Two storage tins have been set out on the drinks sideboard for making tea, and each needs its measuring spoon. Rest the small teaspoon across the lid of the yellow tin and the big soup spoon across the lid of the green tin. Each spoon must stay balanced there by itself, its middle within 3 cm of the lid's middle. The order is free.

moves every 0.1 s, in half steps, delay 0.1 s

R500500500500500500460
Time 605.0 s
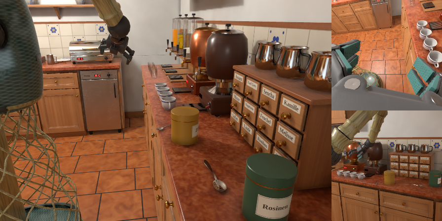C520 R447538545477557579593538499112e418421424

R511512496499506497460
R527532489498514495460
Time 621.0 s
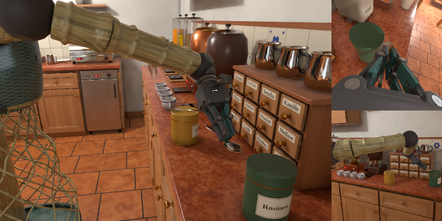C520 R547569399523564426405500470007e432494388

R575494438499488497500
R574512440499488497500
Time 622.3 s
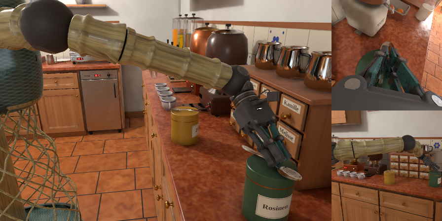C520 R569577380531563429408500460007e440502396

R499498502
hold
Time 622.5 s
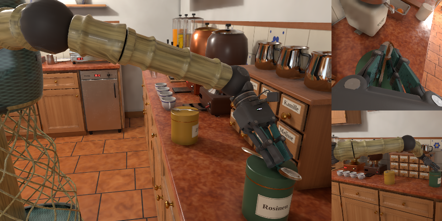C520 R569577380531563429408500460035e440502396

R499494502
R497482505
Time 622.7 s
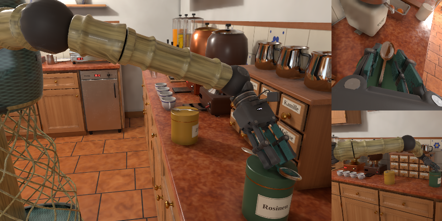C520 R569577380531563429408500460036e440502396

R496464514
R491440529500508500500
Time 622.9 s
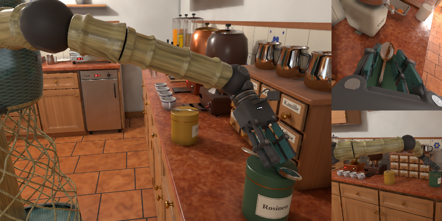C520 R569574380531563429408500460036e439500395

R486422544500516500526
R485422559500518500500
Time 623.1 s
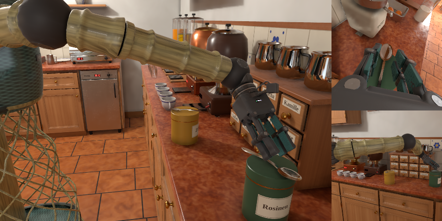C520 R568567384528563428407500464036e440497397

R485434566500518500500
R486454558500516500500
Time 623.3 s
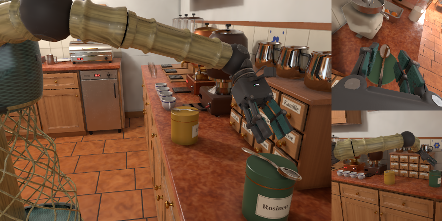C520 R566560390524563426405500469062e441493399

R490470546500512500500
R493484525
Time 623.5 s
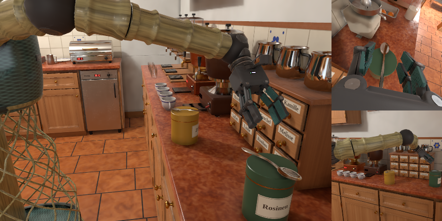C520 R565555396520563425403501475062e443491402

hold
hold
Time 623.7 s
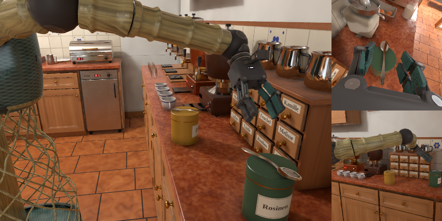C520 R564554398519563425403500476062e443491402

hold
hold
